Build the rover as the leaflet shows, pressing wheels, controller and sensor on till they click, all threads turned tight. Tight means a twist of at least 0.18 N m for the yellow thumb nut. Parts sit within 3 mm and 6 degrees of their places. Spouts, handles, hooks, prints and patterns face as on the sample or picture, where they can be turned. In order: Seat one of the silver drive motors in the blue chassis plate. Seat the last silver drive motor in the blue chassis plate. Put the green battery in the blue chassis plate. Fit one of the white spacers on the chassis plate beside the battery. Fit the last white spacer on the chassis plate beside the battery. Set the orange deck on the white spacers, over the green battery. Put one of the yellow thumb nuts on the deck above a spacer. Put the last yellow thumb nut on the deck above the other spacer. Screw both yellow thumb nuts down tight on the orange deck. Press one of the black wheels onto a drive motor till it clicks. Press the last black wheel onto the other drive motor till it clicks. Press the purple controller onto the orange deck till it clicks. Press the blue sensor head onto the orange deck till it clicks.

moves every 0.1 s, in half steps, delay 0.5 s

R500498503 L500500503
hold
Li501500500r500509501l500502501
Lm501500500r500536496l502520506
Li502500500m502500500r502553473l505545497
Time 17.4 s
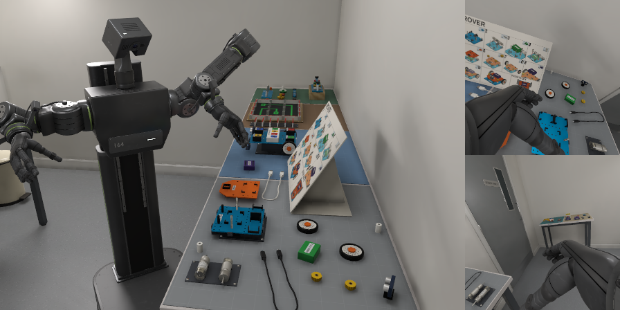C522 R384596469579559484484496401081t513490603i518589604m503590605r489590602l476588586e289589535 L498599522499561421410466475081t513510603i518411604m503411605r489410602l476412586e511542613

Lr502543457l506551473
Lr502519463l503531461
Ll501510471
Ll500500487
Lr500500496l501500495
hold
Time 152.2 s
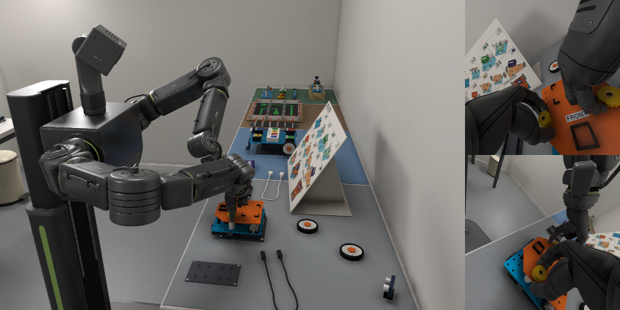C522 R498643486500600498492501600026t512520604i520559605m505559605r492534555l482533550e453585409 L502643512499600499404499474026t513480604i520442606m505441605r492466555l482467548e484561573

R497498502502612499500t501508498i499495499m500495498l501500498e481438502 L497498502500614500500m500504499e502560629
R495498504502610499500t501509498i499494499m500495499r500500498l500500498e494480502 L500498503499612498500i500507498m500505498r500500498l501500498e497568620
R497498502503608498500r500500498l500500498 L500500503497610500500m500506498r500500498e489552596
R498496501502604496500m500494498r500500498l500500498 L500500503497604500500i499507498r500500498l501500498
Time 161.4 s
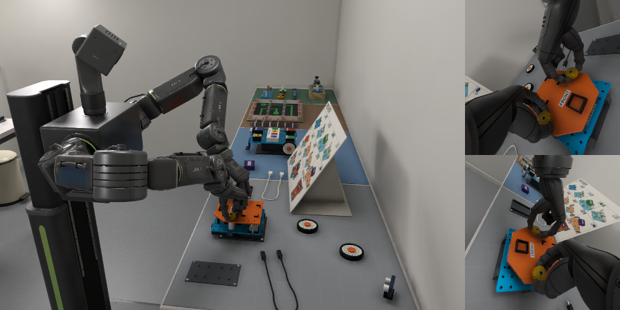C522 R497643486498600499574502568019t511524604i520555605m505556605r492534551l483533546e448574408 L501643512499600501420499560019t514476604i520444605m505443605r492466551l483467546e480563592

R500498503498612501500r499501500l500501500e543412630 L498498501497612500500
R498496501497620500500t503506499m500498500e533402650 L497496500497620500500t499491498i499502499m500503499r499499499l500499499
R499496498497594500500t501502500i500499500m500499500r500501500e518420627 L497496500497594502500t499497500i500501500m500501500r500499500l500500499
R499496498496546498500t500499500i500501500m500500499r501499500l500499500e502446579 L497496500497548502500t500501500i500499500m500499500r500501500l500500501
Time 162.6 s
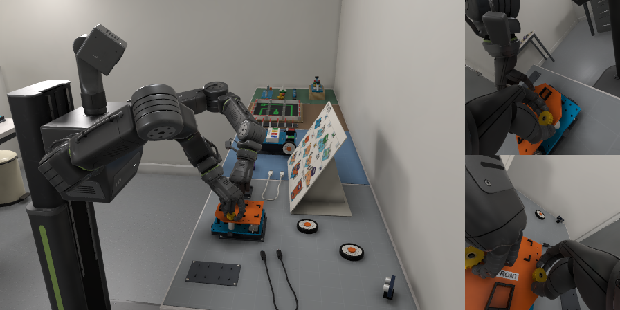C522 R498643487500600501588500453024t511520605i520556605m505557605r492534548l482534543e459554439 L502643512500600501530499596023t514478604i520443605m505442605r492466548l482466544e483584600

R499498498501398502500t500500501r500500504e476514465 L502494499498398497500
R500498500503402500500l500500501e487524472 L502496499498400497500m500502499e525498446
R503496500503402498500r500500502l500500501e497572462 L502498499499398498500e528482427
R503498500503400498500l500500501e507614460 L499498498499396498500i500501500e522456403
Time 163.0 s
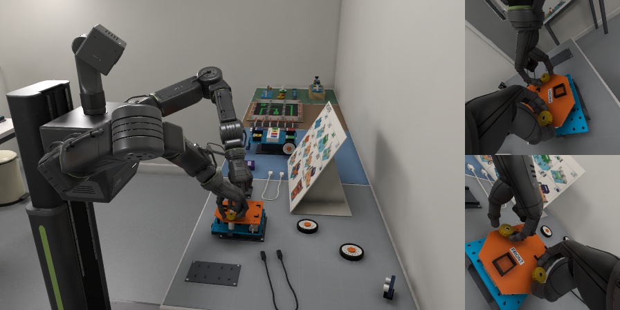C522 R498643487499600500599501517028t512519604i520559605m505559605r492534549l482534544e453561421 L501643512499600501465498594026t514480604i520441605m505441605r492466548l482467544e479573602

R499498498503392500500l500500501 L498498497502392499500e513428378
R498498497503380500500l500500502 L499498498502382499500e496404351
R496496501506382501500t500505500i500496500m500495500 L498498501502384499500t498497500i500502500m500498501r500500508l501501506e482404349
R496498505506418501500t501504499i500499500m500498499 L498496504502418499500i499500500m500500501e476428388
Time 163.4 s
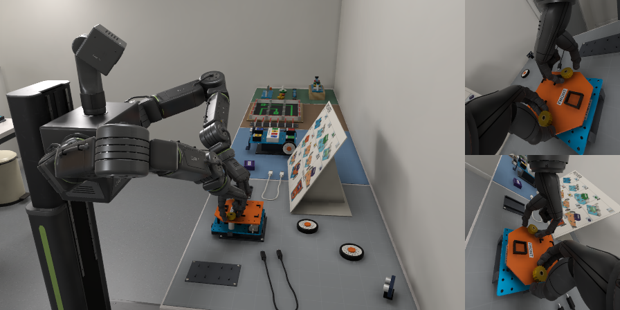C522 R497643486498600498571503571029t512518605i520560605m505560606r492534554l482533547e448565412 L501643512499600500418499557026t514480604i520441605m505441605r492466548l482467544e482576598

Rt501509498i500496499m500496498r500500498l500500499 L498496504t499493499i499502500m500503500r500500504l500500503
Rt501512497i500495499m500495498l501500498 Lt501491498i499504499m500505499r500500498l500499498
Rt501509498m500496499r500500497 Lt501495499i500503500m500503499l501500498
R497498502499500498500l501500498 Lt500494498i500505499m500504499l501499498
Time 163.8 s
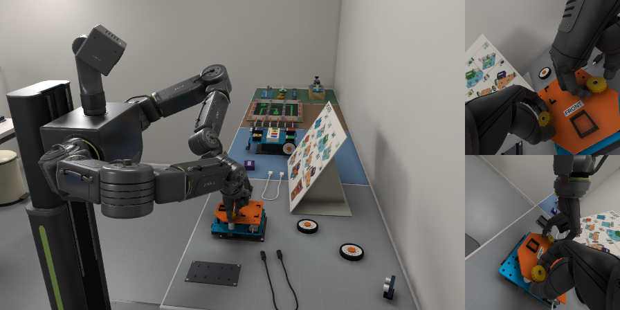C522 R498643486499600498516503599029t512519605i520560605m505560606r492534555l482533549e451583408 L501643511499600499400499497026t514480604i520442605m505441604r492466548l482467544e485566580

Rt500510497m500496499r500500498l500500498 Lt500493498r500500498l501500498
Ri499497499r500500498l500500498 Lm500504499r500500498
Rt500511497i499496499m500495499r500500498l500500498 Lr500500498l500500498
Rr500500498 Lt500492498m500504499r500500498l500500498
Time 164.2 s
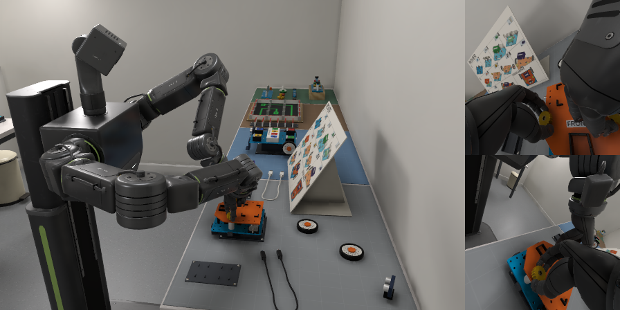C522 R498643486499600500481500598022t513523604i520557605m505557605r492534554l482533549e455588411 L502643512500600499407500462022t513476604i520443605m505442605r492466554l482467549e482557566

Rr500500498l500500498
L498498504i499505499r500499498l500499499
hold
Rr499501499l500501499 Lt500491498
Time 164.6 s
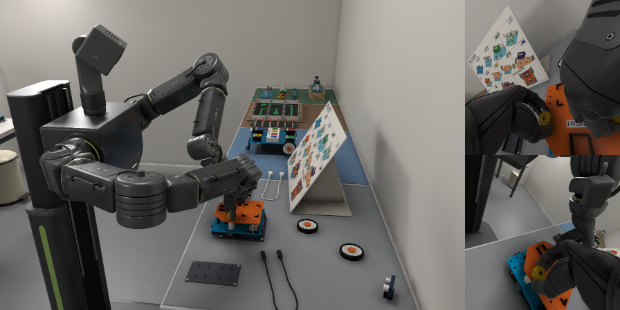C522 R498643486500600500480500598020t513524604i520556605m505556605r492533551l482533546e455588411 L502643512500600499407500462020t513476604i520443605m505443605r492467550l483467545e482557566

Lt500490498m500505499r499499499l500499499
Lt500489497m500505498
Li499506499
R498498501500502500500r500501499l500501499 L498500504500502500500r500499500
R498500501500534500500 L498500504500532500500e491484514
R498500501497578500500 L498498504500576500500e484480549
R498500501497608500500 L498498504500608500500
R498498501499616498500 L498498504499618498500e500532620
R497498502502614499500e477430500 L498498504499616498500e504560632
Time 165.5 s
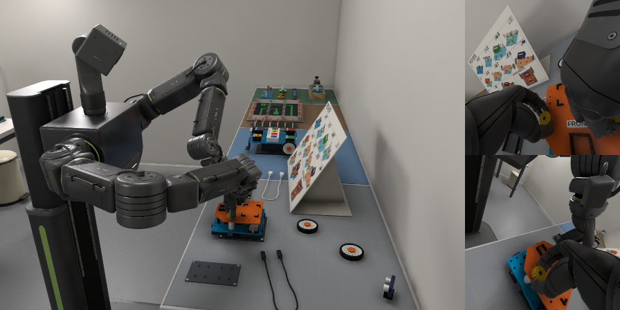C522 R498643486500600500481500598020t513524604i520556605m505556605r491534548l482534543e455588411 L502643512500600499407500462020t513476604i520444605m505443605r491465547l482465543e482557566

R497498502502610499500e490468500 L498500504499614498500e499572628
R498498504503610500500 L498500504499612498500e490562610
R500498503503606498500 L500500503499608498500e487548582
R500496503502602496500 L497498502498602501500
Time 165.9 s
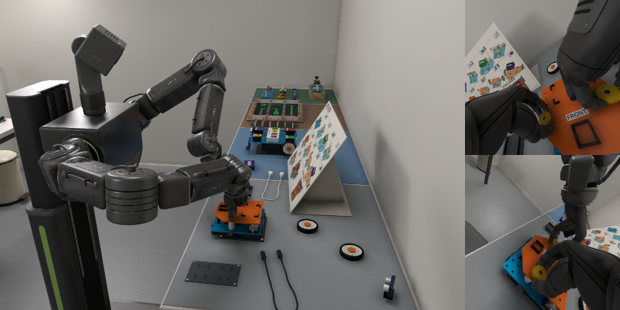C522 R498643486500600498507502600019t512525604i520557605m505556605r491535547l482535543e451583408 L502643512500600500401500486020t514476604i520444605m505444605r492464547l482465543e480554572

R501498502502598496500t503510498i499495499m500494498r500501499 L500498503497596500500e492514526
R501498502500598497500e546494555 L503498500497596500500e504550529
R500498503499600498500e550464577 L502498499496598498500e517602532
R500498503498604501500e549432606 L502498499497604500500e526622521
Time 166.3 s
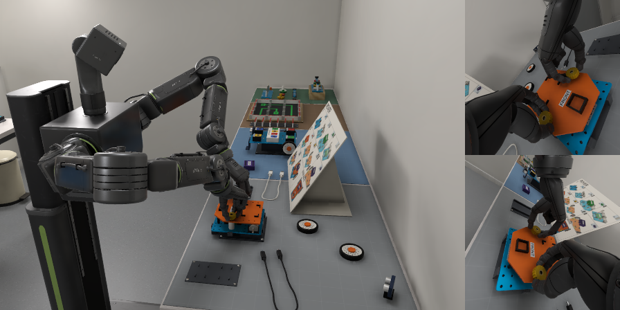C522 R497643486498600498573502568019t511525604i520557605m505556605r491535547l482535543e448575408 L501643512499600501419499559020t514476604i520443606m505443605r492464547l482465543e480564593

R501498502498614501500e542406636 L501498502497616502500
R500498500497618500500t502507498i500498499m500497498e530400653 L498498501497620502500t499492498i500505499m500503499
R500496500498588497500t501502500i500499500m500499500e515422624 L497498500496590501500t499497500i500502500m500501500
R500496500499540498500t501500500i500501500m500501500e500452570 L497498500496540501500t500501500i499500500m500499500
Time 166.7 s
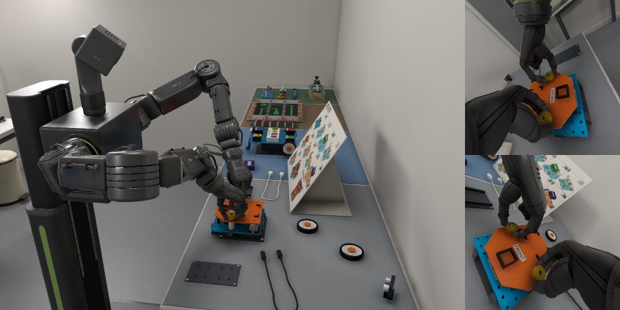C522 R497643486499600501597501523019t512524604i520556605m505555605r492535547l482535542e454575413 L501643512499600501459498591019t513475604i520443606m505442605r492464547l482465543e478568600

R499496498500472500500t501499500i500502500m500501500 L497498500500470500500t500502500i499499500
R499498498498416501500t501499500i500503500m500502500e470488447 L497498500502414499500t500502500i500498500m500498500
R496498498500388500500t501498500i500503500m500503500 L499498498502386499500t500503500i500498500m500498500
R496500498500384500500e463534388 L496498498497384500500t500502500e473422520
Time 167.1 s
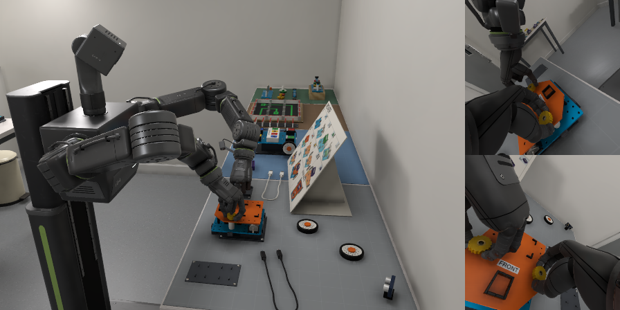C522 R497643487499600501588502453020t512524604i520556605m505555605r492536547l482535542e461562433 L502643513500600502529498596020t514476604i520444606m505443605r492464547l482465543e483586600

R496500498500386500500i499500500e461552384 L494498499497388500500e485440506
R499500498500386500500t500499500i500500501m500501500r500499502l500500502e461560392 L493498498498388501500i500500499m500501500e496480501
R498500497500386500500r500498505l500499502e461554412 L496496498497388500500
R499500498503392500500t500499500i500501500r500499504l500498505 L500494497496392498500
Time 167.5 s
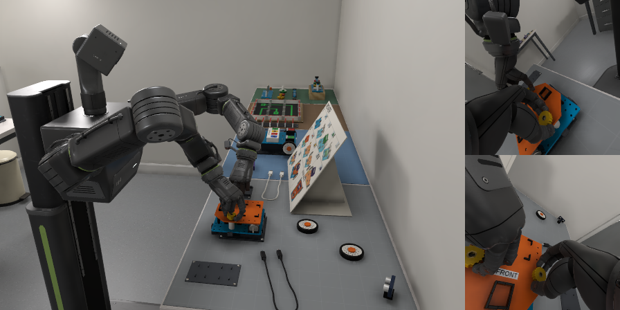C522 R498643487500600501589501454024t512521605i520558605m505557605r492536547l482535542e459555438 L502643513500600501528499596024t514478604i520442606m505441605r492464547l482465543e483586601

R500498500503400500500m501500500l500499503e480508473 L503494498496398495500m500502499
R503496500503404498500r500500502l501498503e490530473 L500496497498402497500m500502499
R504496502503404498500l501499502e501582462 L499498498499402498500e528478424
R503496500504402499500r500500502e510618460 L499498498500400500500t500501500i500499500m500499500r500500502l500500502e521446402
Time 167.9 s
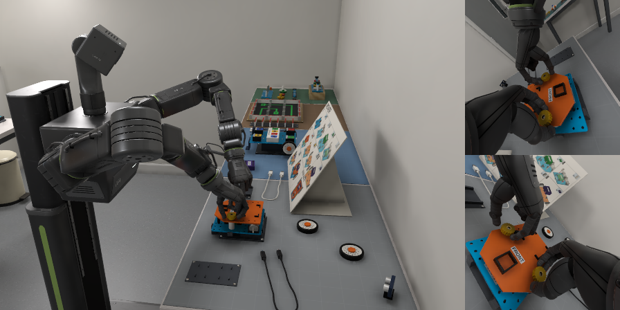C522 R498643487499600500599501513027t512520605i520559605m505559605r492536547l482535542e453561420 L501643513500600502469498595027t514480604i520440606m505440605r492464547l482465543e479576604

R499498498503392500500r500500502l500500501 L499500498500392500500e511416374
R496498498503380500500l500500501 L499500498503380500500e496396351
R496498501504388499500t500504500i500496500m500495500r500500502l500501502 L498498501502390499500t499497500i500504500m500504501r500502507l501502506e482406356
R495498504504428499500 L500496503503428498500t499496500m500504501e480434400
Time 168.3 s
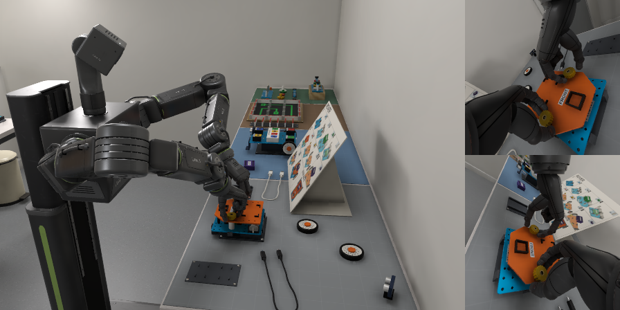C522 R497643486498600498567503574029t512519605i520560605m505560605r492534551l482533547e448565412 L501643513500600500415500553026t514480604i520440605m505441604r492464547l482465543e483578598

R498498504502488499500t500502500i500498500m500499500 L500496503502488499500i500504500e481458462
R497498502499556498500t500504499m500499499l500500499 L500498503502554499500i500499500m500501499r500500501l500500501
R498498501497598500500t501508497i500498499m500497498r500500498l500500498 L498498504500598500500t501494498i500501499m500502498r500500498l500500499
R497498502500614500500t501510497i500497499m500496498l501500498 L497498502500614500500l500500498
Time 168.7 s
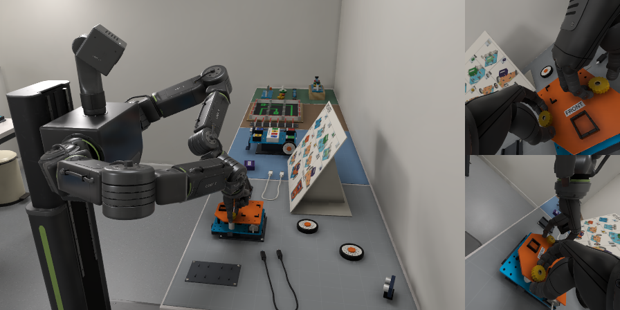C522 R498643486499600498512502599029t512519605i520560605m506560605r492534554l482532549e451583408 L501643512499600499400499493028t513480604i520439605m505440604r492464549l482465545e485566579

R497498502502612499500i499495499m499495498r500500498l501500498 L497498502500614500500t499493498i500502499r500500497e491526612
R495498504502608499500r500500498l501500498e485444504 L498498504500610500500t498493498i499503500m500503499l501500498e491546614
R495498504502608499500t501508498i499495499m500495499r500500498e499480506 L498498504500610500500t498492498m500504499r500500498l501500498e489556608
R498496504502608499500r500500498l500500498 L500498503500608500500i499504500m500505499r500500498e488554591
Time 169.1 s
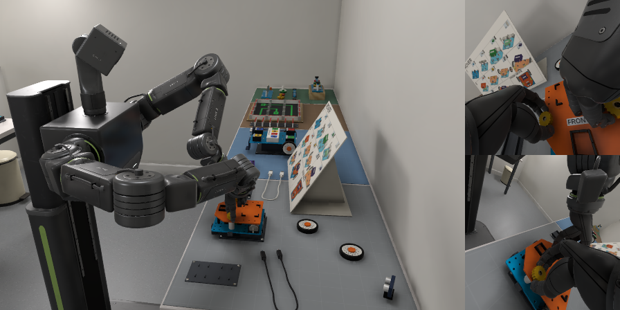C522 R498643486500600499493501600023t512522605i520558605m506557605r492534555l482533550e453586410 L502643512500600499403500474022t513478605i520443605m505443605r492466555l482467550e482557569

R501496502503604498500t502508498r500500498l500500498 L500498503497604500500t498492498i500506499m500506499r500500498l500500498
R501496502502600496500 L500498503497598500500r500500498e490510533
R501496502500598497500t503509498r500500498l500501498 L501498502497596500500m500507498r500500498l500500498e499530526
R501496502499598498500e550486563 L502498499497596500500r500499498e513578530
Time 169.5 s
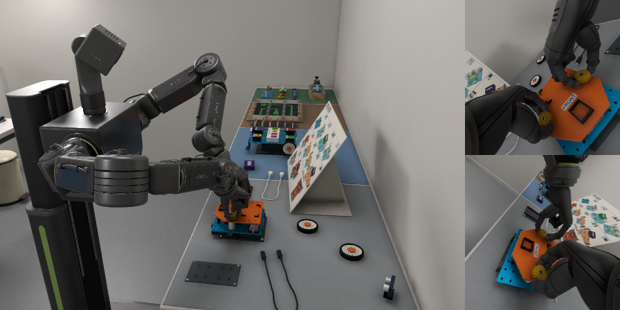C522 R498643486499600498556502583020t512525603i520557605m505557604r492534553l483533548e448575408 L501643512499600500408499539021t514476604i520443605m505443605r492466552l482467548e480560587

R500496503499598498500e548458584 L502498499497598500500e522616529
R500498503499606498500t502511498i499495499m500495499r500501498l500501499e545424614 L501498502496606501500
R498498501497618500500e538402644 L500498503497620502500
R500496500497606500500t502505499i500497499m500497499r500500499e523410638 L498496501497606502500t499495499i499501500m500502500
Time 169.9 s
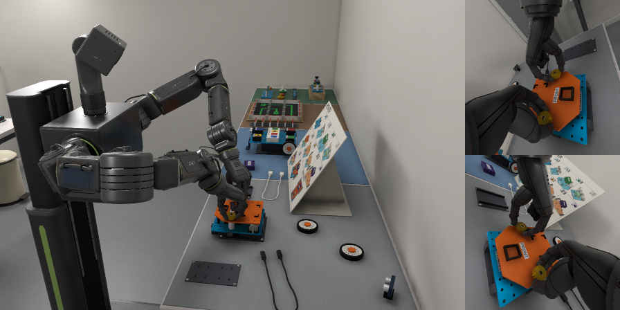C522 R497643486499600500594501535020t512524604i520557605m506556605r492534550l482533545e451575410 L501643512499600501448498586020t513475604i520443605m505442605r492467550l482467545e478566599

R500496500497568500500t501500500i500500499m500500499r500499501l500499501e509438596 L497496500497568502500t500501500i500501500m500501500
R500496500499506498500t501499500i500501500m500501500e490454540 L499498498497504502500i500499500m500499500
R499496498500440500500t501499500i500503501m500502500 L499498498500438500500t500502500i500499500
R496498498500398500500t501499499i500503500m500502500 L497500500502396499500t499502500i500498500m500498500
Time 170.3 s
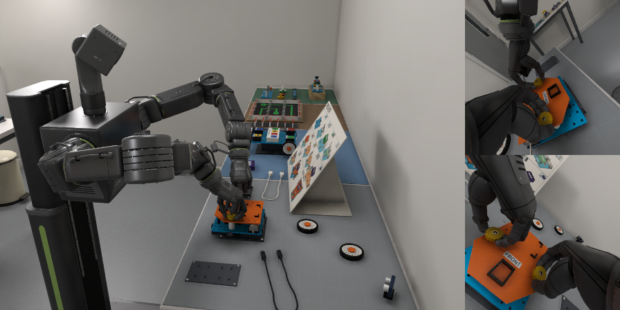C522 R497643487499600501597501478020t512524604i520556605m506556605r492534549l482534544e459570423 L502643512500600502503498600019t514476604i520445605m505444605r492466548l482467544e481581603

R496498498500384500500i500501500m500502500e462520399 L497498500499384498500
R496500498500386500500e462546386 L496498498497386500500t500502500m500499499
R498500497500388500500e460554390 L494496499497390500500t500501500i500500499m500500499e488462504
R498500497500388500500t500498500r500500502l500500501e461556404 L493496498498390501500
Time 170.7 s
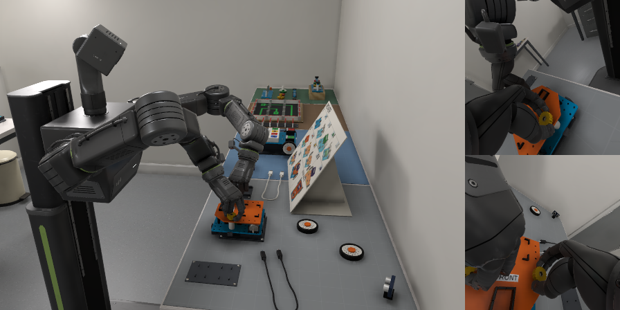C522 R498643487500600501579500439022t511522605i520556604m506557605r492534548l482534544e461557440 L502643512499600500546500589022t514477604i520443605m505443605r492466548l482467544e484588598

R499500498500390500500t500498501i500501500m500501500r500501504l501499503e464546425 L498496497497390500500
R499500498500396500500 L500496497496394498500m500501500
R502498499503402500500r500499503e485514476 L502496499498400497500
R503496500503404498500r500499502l500500501e494550469 L500496500499402498500
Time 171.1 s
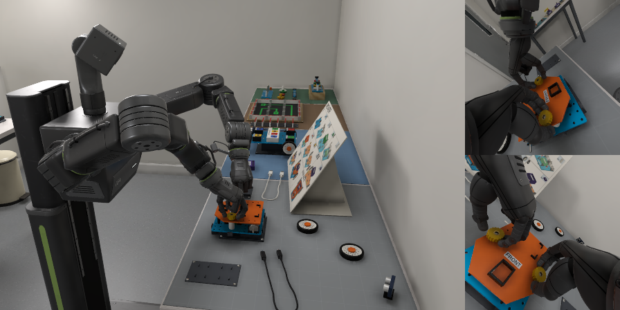C522 R498643487499600500599501488026t512521604i520559605m506559605r492534549l482534544e455558426 L502643513500600501493499600026t513479604i521441605m505440606r492466548l482467544e480578603

R504496502504402499500l500500501e507596462 L499498498499400498500e527470412
R500498500504398499500r500500501l500500501 L498500497500396500500i500500501e519438388
R499498498503386500500r500500501l500500501 L499498498502386499500e504406359
R497498500503378500500t501503500i500499500m500498500r499501502l500500502 L498498501503380500500t499499500i499500500m500501500r500501507l500500506e486398345
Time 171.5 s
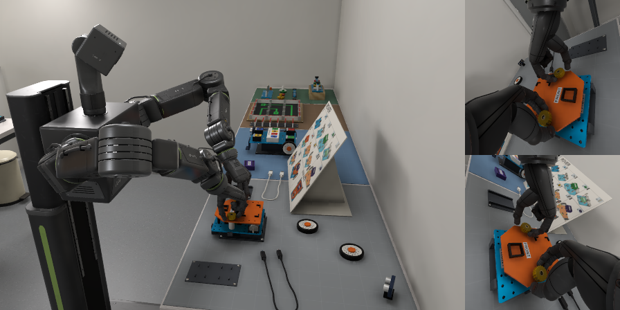C522 R497643486498600499586502551028t512519604i520559605m506560605r492534551l482533546e449565413 L501643513499600501434498575027t513480604i521441605m505440605r492466548l482467544e481577601

R495496504504406499500t501504500i500496500m500495500 L500496503503408498500t499500500m500500501e479418376
R495498504504452499500 L500496503503454498500t500496500i499503500m500502500l500500504e480448427
R497498502502524499500i500501500m499500500 L500498503502522499500t500500501i500501500m500501500
R498500501497582500500t500505499i500499500m500499499r500500498l500500499 L498498501500580500500t500501500i500499500e488486557
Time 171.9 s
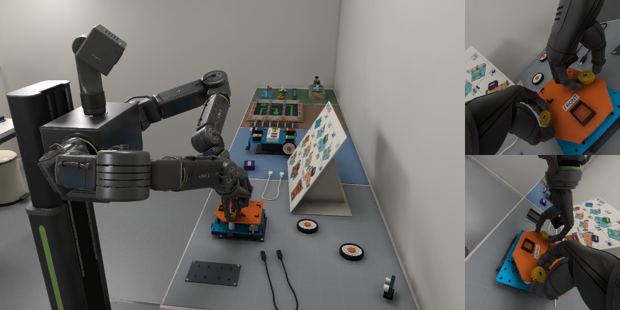C522 R498643486499600498537502593029t512519605i520560605m506560605r492533554l482533548e449577408 L501643512499600499402499518027t513480604i521441605m505440605r492466548l482467544e485573588

R498500501497610500500t501510497i499497499m500496498l501500498 L497498502500608500500t500496499i500501500m500503499
R497498502499612498500t501510497i499496499r500500497 L497498502500612500500t501490497i500504499m500506498r500500498l500500498
R497496502502604499500t501510497i499494498m500494498l501500498 L497498502500608500500t501488497i500506499m500506498e493536610
R495496504503602500500i499494499r500500498l501500498e490454507 L498500501498606501500r500500497l501500498e493552610
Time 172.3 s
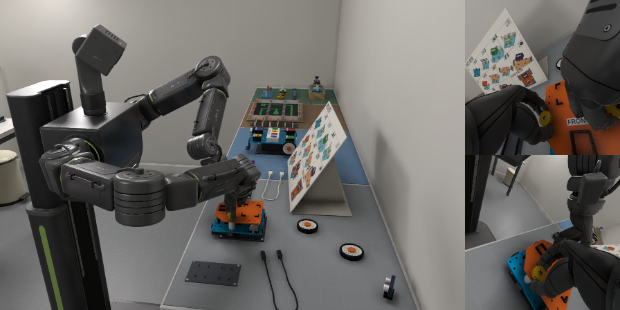C522 R498643486500600499485500599024t513522605i520558605m506558605r491534556l482533550e455587411 L502643512500600499406500466026t513479604i520441605m505441605r492467554l482467549e483558568

R495496504503602500500r500500498l500500498e502500503 L498498501498604501500t500491498i499505499m500505499l501499498e492556599
R498496504503602498500r500500498l500500498 L498500501497600500500r500500498e489546578
R501496502502600496500t503510498r500500498l500500498 L497500502499598498500i499504499r500500498l500500498e489522548
R501496502499596496500 L498500501499594498500r500500498l500500498e492506523
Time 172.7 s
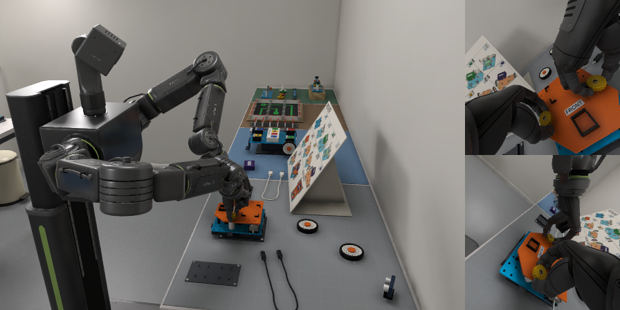C522 R498643486499600498535502594020t513525604i520558605m505557605r491534554l482533548e449578408 L502643512500600500401500515021t513476604i520442605m505443605r492467555l482467549e481557579

R501496502500596497500t504511497i500496499r500500498l500501498e544494552 L500498500499594498500e502536523
R501496502499598498500e547470572 L502498499499594498500t499492498m500506498r500499498l500500498e516588531
R501496502499600498500e546444595 L500498500497598500500e522620526
R500496503497608500500i499496499m499496499r500501499l500501499e543416628 L498498501498610501500
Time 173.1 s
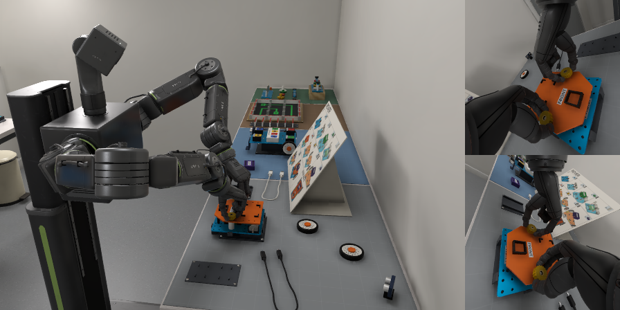C522 R497643486498600499582502558020t511525604i520557605m506557605r492534551l482533546e449574409 L501643512499600501429499570019t514475604i520443605m505444605r492467552l483466546e479565596

R498496501497620500500t502510497e532402653 L497498502498622501500m500504499r499499499l500499500
R500496500497600500500t501504499i500498500m500498500e520420633 L494498499496600501500t500496499i500502499m500502499
Rt500499500i501500500m501500500r500499501l500499501 L494498499496560501500t500501500i500501500m500501500r500500501l500500501
R499496498499524498500t500499500i500501500m501501500 Lt500502500i500499500m500500499r501501501l500501500
